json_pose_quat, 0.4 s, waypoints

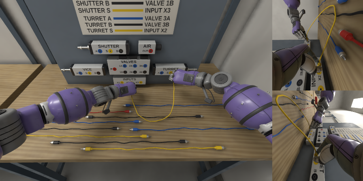R 665 -194 124, 83 12 -55, -1 98 21, 1, tips 16 35 124, 16 59 126, 7 45 63, -10 43 55. L 660 28 54, 83 -11 -55, -1 98 -20, 1, tips 16 -34 124, 17 -57 126, 7 -45 62, -10 -43 56. Base. Head 0 45. Camera 165 0 526, 71 0 -70, 0 -100 0
{"right": {"position": [0.665, -0.194, 0.124], "rotation": [0.467, 0.046, 0.878, 0.093], "gripper": 0.001, "thumb": [0.016, 0.035, 0.124], "index": [0.016, 0.059, 0.126], "middle": [0.007, 0.045, 0.063], "ring": [-0.010, 0.043, 0.055]}, "left": {"position": [0.660, 0.028, 0.054], "rotation": [0.465, -0.049, 0.880, -0.086], "gripper": 0.001, "thumb": [0.016, -0.034, 0.124], "index": [0.017, -0.057, 0.126], "middle": [0.007, -0.045, 0.062], "ring": [-0.010, -0.043, 0.056]}, "base": [0.000, 0.000, 0.000], "head": [0.000, 0.780]}

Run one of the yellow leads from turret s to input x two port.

{"right": {"position": [0.673, -0.194, 0.122], "rotation": [0.466, 0.046, 0.879, 0.092], "gripper": 0.000, "thumb": [0.017, 0.044, 0.122], "index": [0.016, 0.051, 0.124], "middle": [0.007, 0.045, 0.064], "ring": [-0.010, 0.042, 0.057]}, "left": {"position": [0.668, 0.028, 0.051], "rotation": [0.464, -0.050, 0.880, -0.085], "gripper": 0.000, "thumb": [0.017, -0.042, 0.122], "index": [0.017, -0.050, 0.124], "middle": [0.007, -0.045, 0.065], "ring": [-0.010, -0.043, 0.057]}}
